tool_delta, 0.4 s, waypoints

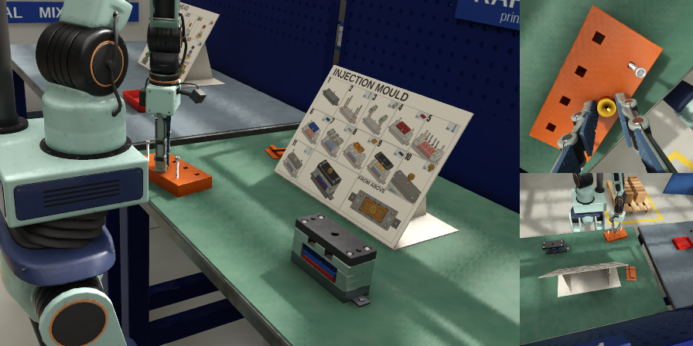R -186 496 1220, -1 100 0, -4 0 -100, 27. Base. Camera 548, 3 39 92, 100 -8 0

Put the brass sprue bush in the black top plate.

R500500497500500500473 B500500500
